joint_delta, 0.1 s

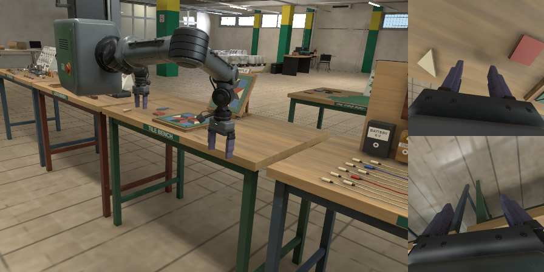R joints -24 100 8 122 -71 0 125, 332 -450 55, 0 0 -100, 0 100 0, 94. L joints 104 71 -117 109 -75 0 -32, 418 417 47, 1 0 -100, 37 -93 0, 50. Torso joints 403. Base. Camera -388 -1309 460, 57 76 -30, 81 -59 5

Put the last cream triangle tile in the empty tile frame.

R499501501500500500501500 L509584502503475490442500 B500500500
